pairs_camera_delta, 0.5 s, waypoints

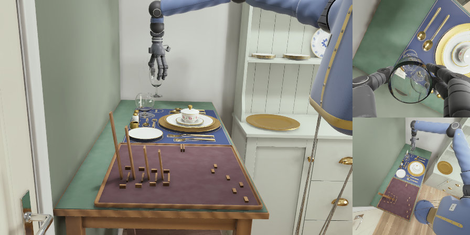R -108 -238 1842, -2 96 27, 52 24 -82, 74, tips 0 -51 177, 15 45 178, -15 46 178. Base. Camera 510, 3 -96 -28

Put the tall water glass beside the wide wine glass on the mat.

position x=-2 y=+79 z=+26 rotation rx=+0.3 ry=-0.1 rz=+0.4 grip=-15 thumb thumb_x=+0 thumb_y=+11 thumb_z=-1 index index_x=+0 index_y=-9 index_z=-1 middle middle_x=+0 middle_y=-8 middle_z=-1 | base forward=+0 left=+0 turn_left=+0.0
